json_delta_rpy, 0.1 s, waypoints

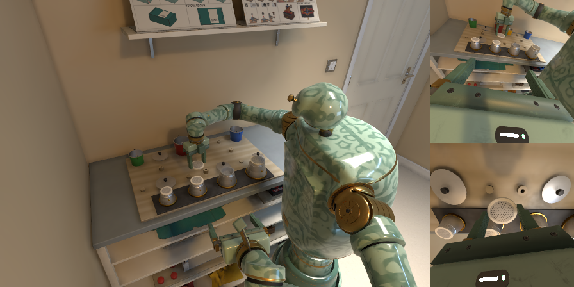R 493 -273 965, 0 0 -100, -83 -56 0, 61. L 401 181 1090, 16 -94 -32, -98 -17 2, 110. Base. Camera 487 629 1637, -7 -84 -53, -100 8 0

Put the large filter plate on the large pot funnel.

{"right": {"position": {"x": -69.6, "y": 22.8, "z": 30.9}, "rotation": {"roll": 0.1, "pitch": 0.5, "yaw": -0.5}, "grip": 0.47}, "left": {"position": {"x": 0.2, "y": -0.4, "z": 0.0}, "rotation": {"roll": -0.5, "pitch": 0.4, "yaw": 0.2}}, "base": {"forward": -0.1, "left": -0.1, "turn_left": 0.0}}
